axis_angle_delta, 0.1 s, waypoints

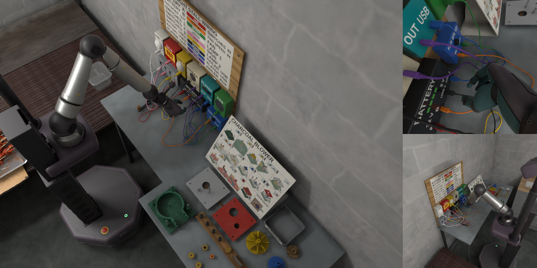R 613 -106 110, 66 26 -71, -3 -93 -37, 10, tips 15 29 124, 15 65 125, 6 43 74, -10 40 67, -21 39 60. Base. Camera 30 -981 1634, 32 39 -87, 79 -62 1

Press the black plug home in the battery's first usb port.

position: 3.8 0.8 -5.0; rotation: -0.99 0.14 0.09 0.5; gripper: 1.0; thumb: 0.0 0.0 0.0; index: 0.0 0.0 0.0; middle: 0.0 0.0 -0.1; ring: 0.0 0.0 -0.1; little: 0.0 0.1 -0.1
base: 0.0 0.0 0.0
